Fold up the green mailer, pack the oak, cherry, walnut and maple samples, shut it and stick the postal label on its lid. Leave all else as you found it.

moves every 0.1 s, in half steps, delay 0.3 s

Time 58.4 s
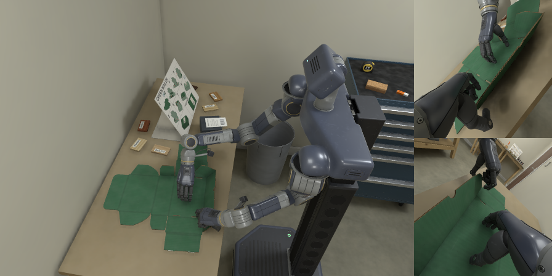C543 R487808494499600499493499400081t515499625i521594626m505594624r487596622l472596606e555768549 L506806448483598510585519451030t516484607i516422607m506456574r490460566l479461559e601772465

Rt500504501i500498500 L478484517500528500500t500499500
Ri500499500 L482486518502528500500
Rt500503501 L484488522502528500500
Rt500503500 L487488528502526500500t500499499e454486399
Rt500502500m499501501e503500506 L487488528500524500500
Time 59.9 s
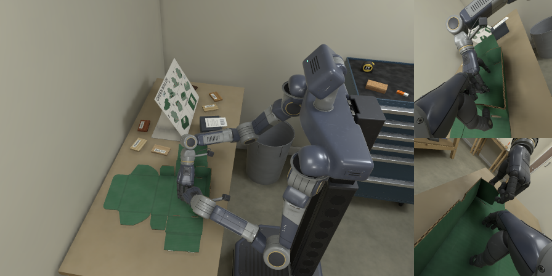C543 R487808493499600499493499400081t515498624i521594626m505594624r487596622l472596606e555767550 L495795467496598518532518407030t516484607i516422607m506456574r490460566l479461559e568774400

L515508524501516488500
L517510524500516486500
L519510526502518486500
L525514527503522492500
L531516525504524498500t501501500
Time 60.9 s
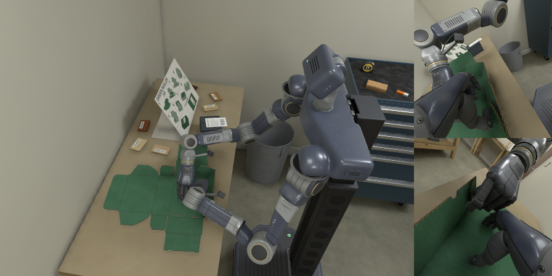C543 R487808494499600499493499400081t515498624i521594626m505594624r487596622l472596606e555767550 L506800481517597518499518402030t516484607i516422607m506456574r490460566l479461559e554770402

Lt500501500
hold
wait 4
L500496500
L502476500501500512500e505498489
L508454499501500524500
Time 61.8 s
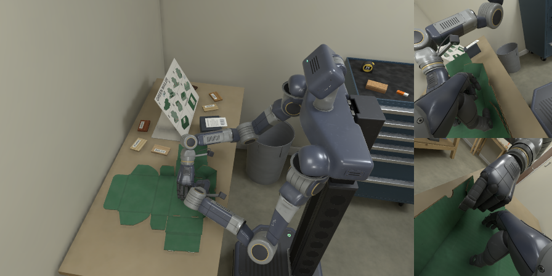C543 R487808494499600499493499400081t515498624i521594626m505594624r487596622l472596606e555767550 L508801481518597518497519402030t516484607i516422607m506456574r490460566l479461559e555770402

L520452498501500524500t499500500
L534466496502500516500
L546488495501500508500
L550508496
L534532500t501500500
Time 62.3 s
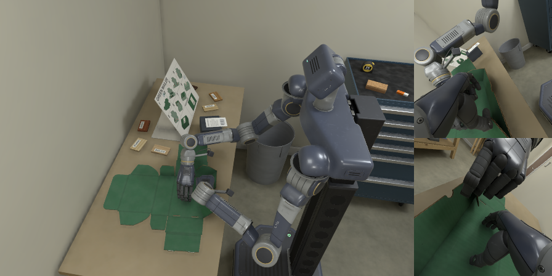C543 R487808494499600499493499400081t515498624i521594626m505594624r487596622l472596606e555768550 L511793481503598519494519402031t516484607i516422607m506456574r490460566l479461559e559771400

L510548501
L482534502
L460510503
L450496502
L456492501t499499500e450476484
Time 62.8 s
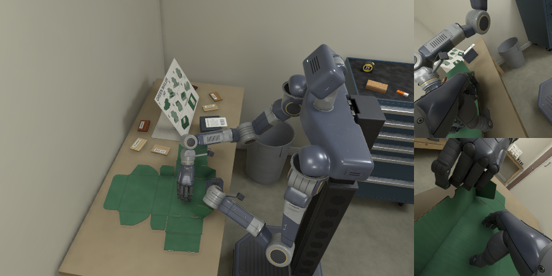C543 R487808494499600499493499400081t515498624i521594626m505594624r487596622l472596606e555768550 L518799480501598519494519402031t516484607i516422607m506456574r490460566l479461559e572777404

L488474487
L519454472
L509442453
L479442440
L448454435500494500500
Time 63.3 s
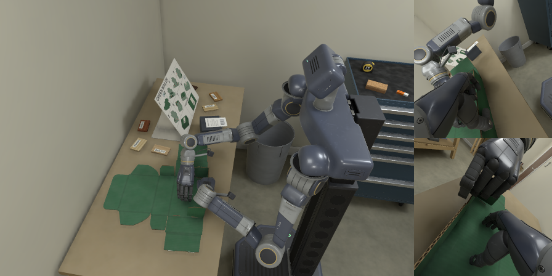C543 R487808494499600499493499400081t516498624i521594626m505594624r487596622l472596606e555767550 L511795479501598519494519402030t516484607i516422607m506456574r490460566l479461559e562772400

L429472440500486500500
L413490447500478498500
L402502455500472498500e466474484
L399508459500470500500e464474488
L397510457498470502500
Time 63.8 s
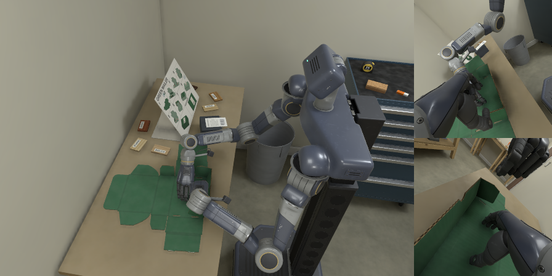C543 R487808494499600499493499400081t515498624i521594626m505594624r487596622l472596606e555767550 L502783464500598519499519402030t516484607i516422607m506456574r490460566l479461559e559767393

L399516459498468502500
L401522463500470502500
L408536470500478502500
L417552477
L428568486498496500500
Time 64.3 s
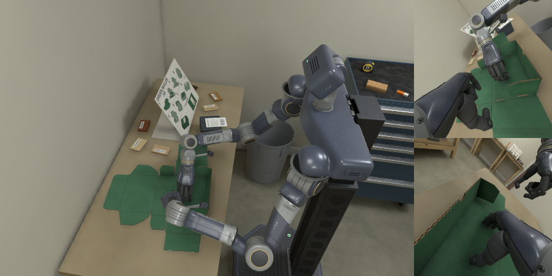C543 R487808494499600499493499400081t515498624i521594626m505594624r487596622l472596606e555768550 L472786451495598518529519406030t516484607i516422607m506456574r490460566l479461559e549761391

L441570493
L465546496
hold
hold
hold
